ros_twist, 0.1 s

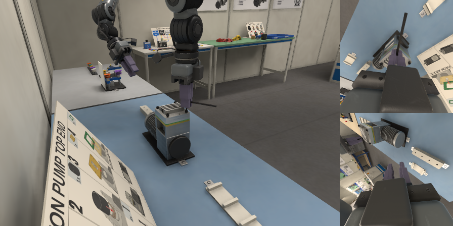R 299 -293 227, 0 71 -70, 0 -70 -71, 20. L 374 42 192, 0 0 -100, 98 22 0, 4. Base. Camera 854 408 434, -67 -61 -42, -66 75 -3

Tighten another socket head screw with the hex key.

right_twist: {linear: {x: 0.000, y: 0.000, z: 0.000}, angular: {x: 0.00, y: 0.00, z: 0.00}}
right_gripper: {position: 0.020}
left_twist: {linear: {x: 0.000, y: 0.000, z: -0.006}, angular: {x: 0.00, y: 0.00, z: -2.22}}
left_gripper: {position: 0.000}
cmd_vel: {linear: {x: 0.000, y: 0.000}, angular: {z: 0.00}}
